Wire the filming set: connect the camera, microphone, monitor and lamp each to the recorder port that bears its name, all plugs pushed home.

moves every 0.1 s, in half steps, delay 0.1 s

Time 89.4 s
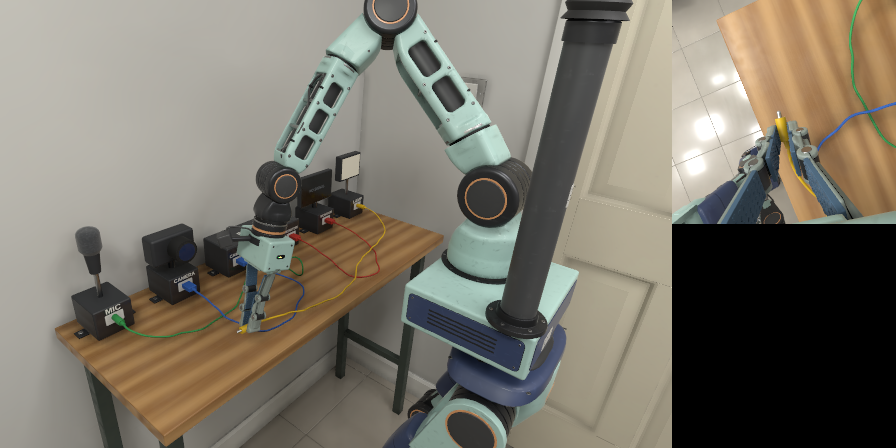C525 R463635435481597485438500579012e526496468

R518498609500550500500
R517498612502550499500
R517498612502550499500
R518498609502552499500
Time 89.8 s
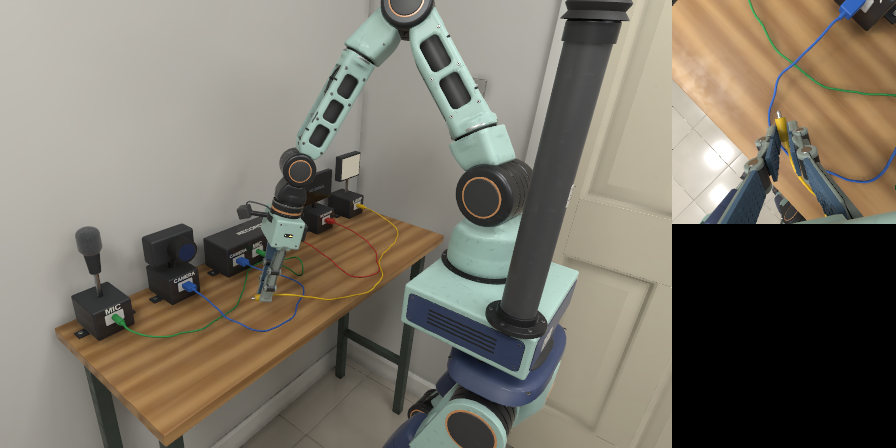C525 R467634459476597493472501596012e533494471

R519496611502552499500
R517496612502552499500
R519498611500550500500
R519498611501550502500
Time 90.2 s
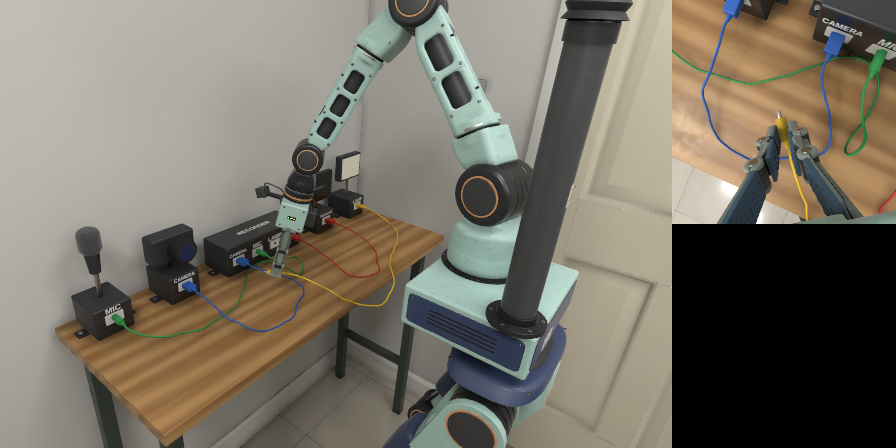C525 R471634483476597502511501599012e537493475

R519498611503552501500
R514498611502552499500
R510504607502548499500
R498518597502538499500
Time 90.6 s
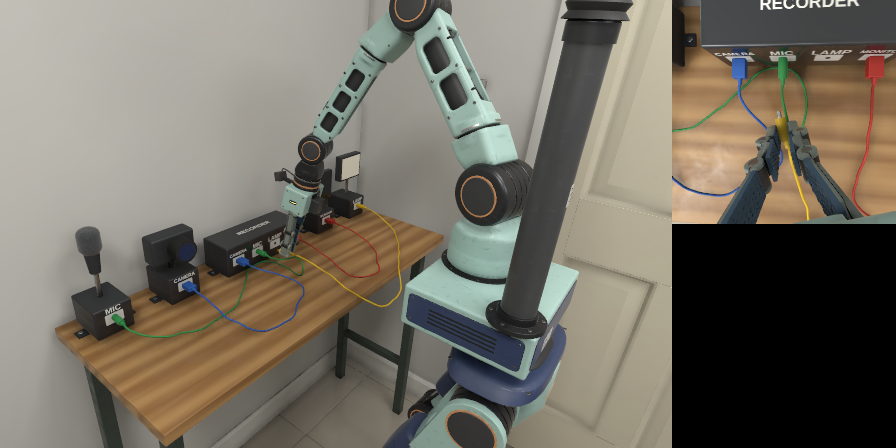C525 R474633508478597511548501588012e536496478

R483532579502526499500
R475536554502512499500
R476532532503504501500
R486518511
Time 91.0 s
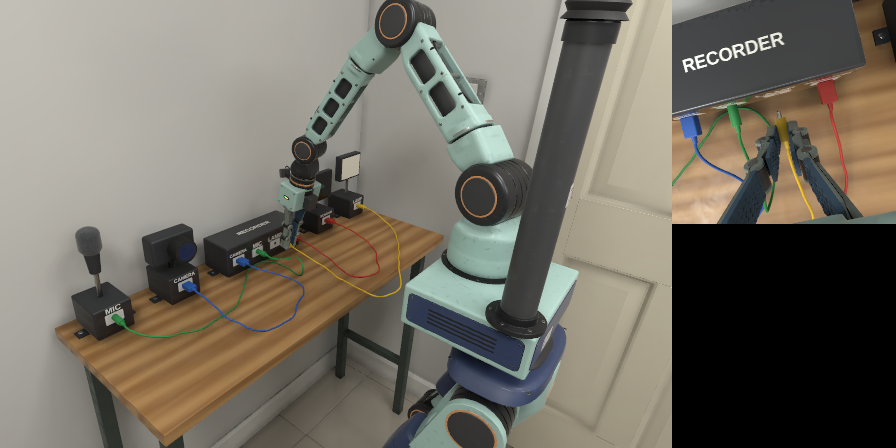C525 R471640523481597515562500578012e530504484

hold
R499500498
R500500500500500500500
hold
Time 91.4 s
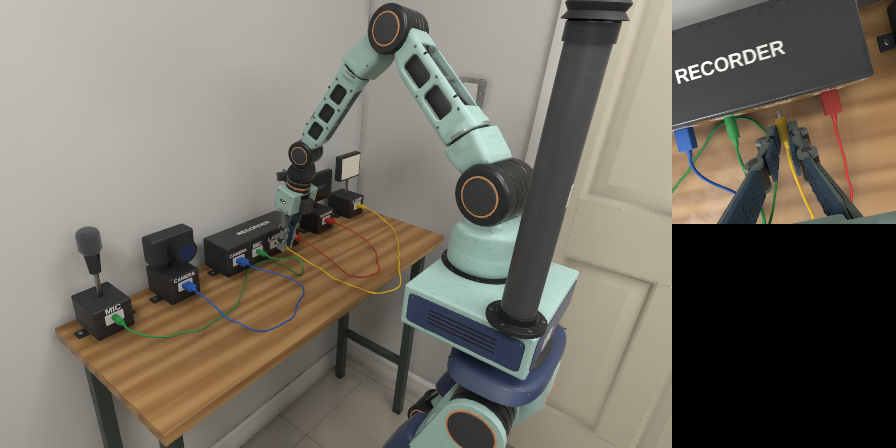C525 R469641524480597516562500579012e529504484

R497502504
R494502505499502498500
R492502506
R492500506
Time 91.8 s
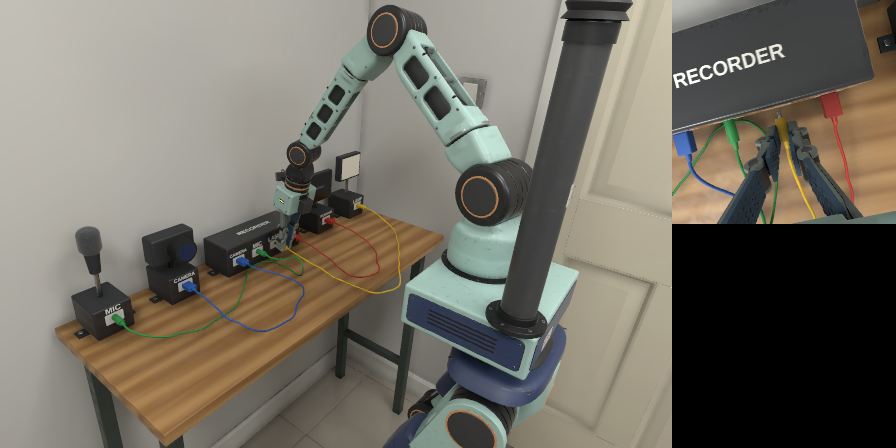C525 R468642525481597515563500578012e528506485

R492498506
R492498506
R488500508
R489500510
